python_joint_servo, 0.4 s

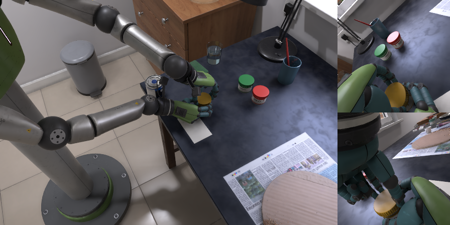R joints 38 -11 -61 39 -52 -32 164, 676 154 26, 53 70 -47, 80 -59 3, 43, tips 15 15 124, 23 72 125, 6 74 125, -10 43 56, -21 42 51. L joints 51 17 -61 65 15 -77 77, 678 153 57, -1 -1 -100, -84 -54 2, 50, tips 17 -13 124, 23 -77 125, 6 -79 125, -10 -41 58, -21 -40 53. Camera 681 -485 823, -13 59 -80, 99 12 -7
right.servo_j([0.665, -0.192, -1.064, 0.675, -0.899, -0.558, 2.859])
right.gripper.move(0.043)
right.move_thumb(0.015, 0.015, 0.124)
right.move_index(0.023, 0.072, 0.125)
right.move_middle(0.006, 0.074, 0.125)
right.move_ring(-0.010, 0.043, 0.056)
right.move_little(-0.021, 0.042, 0.051)
left.servo_j([0.896, 0.291, -1.069, 1.130, 0.268, -1.346, 1.352])
left.gripper.move(0.050)
left.move_thumb(0.017, -0.013, 0.124)
left.move_index(0.023, -0.077, 0.125)
left.move_middle(0.006, -0.079, 0.125)
left.move_ring(-0.010, -0.041, 0.058)
left.move_little(-0.021, -0.040, 0.053)

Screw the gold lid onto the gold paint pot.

right.servo_j([0.662, -0.188, -1.064, 0.679, -0.900, -0.557, 2.861])
right.gripper.move(0.028)
right.move_thumb(0.018, 0.057, 0.111)
right.move_index(0.022, 0.051, 0.119)
right.move_middle(0.005, 0.054, 0.118)
right.move_ring(-0.011, 0.044, 0.055)
right.move_little(-0.021, 0.041, 0.052)
left.servo_j([0.885, 0.435, -1.089, 1.228, 0.482, -1.031, 0.869])
left.gripper.move(0.035)
left.move_thumb(0.016, -0.051, 0.114)
left.move_index(0.022, -0.062, 0.122)
left.move_middle(0.006, -0.060, 0.119)
left.move_ring(-0.011, -0.042, 0.056)
left.move_little(-0.021, -0.041, 0.052)
